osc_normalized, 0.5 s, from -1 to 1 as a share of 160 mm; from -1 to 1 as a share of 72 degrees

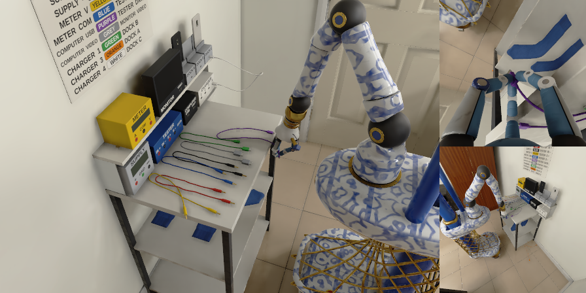R 394 -105 781, 21 4 -98, 97 10 21, 9, tips 0 -8 145, 13 6 147, -13 6 146. Base. Camera 180 912 1749, 31 -67 -67, -92 -38 -4

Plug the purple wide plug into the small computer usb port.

[-0.203, 0.015, 0.353, 0.201, 0.097, -0.293, 1.00, 0.000, -0.003, -0.003, -0.015, -0.008, -0.014, 0.008, -0.006, -0.007, 0.000, 0.000, 0.000]
